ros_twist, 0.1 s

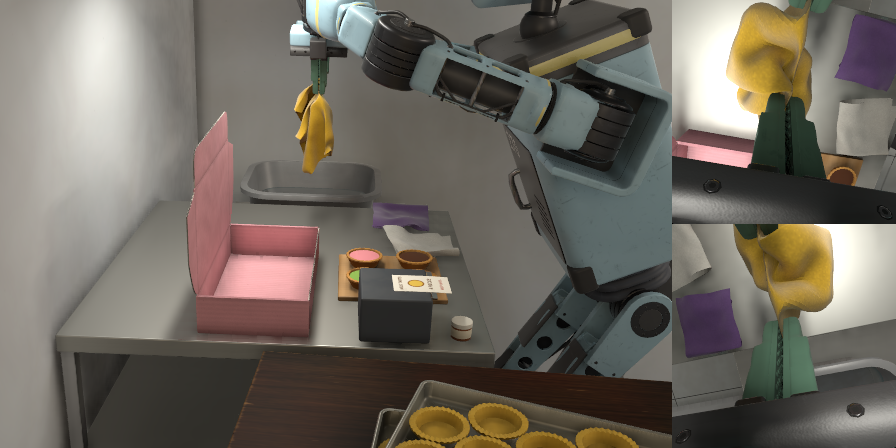R 505 -166 303, 1 34 -94, 100 -2 0, 2. L 507 -85 304, -1 -24 -97, -100 3 0, 2. Base. Camera 460 1450 580, 0 -94 -35, -100 -1 3

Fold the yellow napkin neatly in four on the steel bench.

right_twist: {linear: {x: 0.000, y: 0.000, z: 0.000}, angular: {x: 0.00, y: 0.00, z: 0.00}}
right_gripper: {position: 0.000}
left_twist: {linear: {x: 0.000, y: 0.000, z: 0.000}, angular: {x: 0.00, y: 0.00, z: 0.00}}
left_gripper: {position: 0.000}
cmd_vel: {linear: {x: 0.000, y: 0.000}, angular: {z: 0.00}}
